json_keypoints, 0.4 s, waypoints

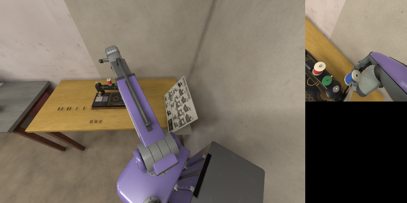R 622 -323 1143, -2 1 -100, 71 -70 -2, 22, tips 14 28 122, 24 65 123, 6 66 123, -8 29 64, -17 31 57. Base. Head -55 52. Camera -1 109 1669, 35 -50 -79, -82 -58 0
{"arm": {"points": [624.9, -323.8, 1262.5, 607.2, -308.3, 1143.0, 637.1, -337.6, 1142.1], "thumb": [14.0, 28.3, 121.9], "index": [24.0, 64.7, 123.0], "middle": [5.9, 65.6, 122.7], "ring": [-7.7, 29.0, 64.1], "little": [-17.0, 31.1, 56.6]}, "base": [0.0, 0.0, 0.000], "head": [-0.958, 0.908]}

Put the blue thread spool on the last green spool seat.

{"arm": {"points": [646.3, -277.9, 1261.3, 634.4, -270.5, 1141.4, 657.1, -285.4, 1141.3], "thumb": [15.6, 42.3, 117.7], "index": [22.4, 57.1, 121.5], "middle": [5.9, 59.7, 120.6], "ring": [-8.0, 28.3, 63.1], "little": [-16.3, 30.6, 57.8]}}
